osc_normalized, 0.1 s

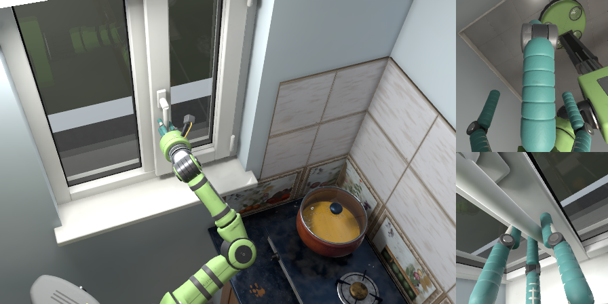R 589 -419 1512, 97 0 -26, -1 -100 -4, 26. L 401 206 1442, 0 0 -100, 0 -100 0, 102. Camera -407 -132 2694, 55 -29 -78, -38 -92 7

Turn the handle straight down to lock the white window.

[-0.005, -0.031, -0.006, -0.042, 0.001, 0.002, 0.99, 0.000, 0.000, 0.000, 0.000, 0.000, 0.000, -1.00]
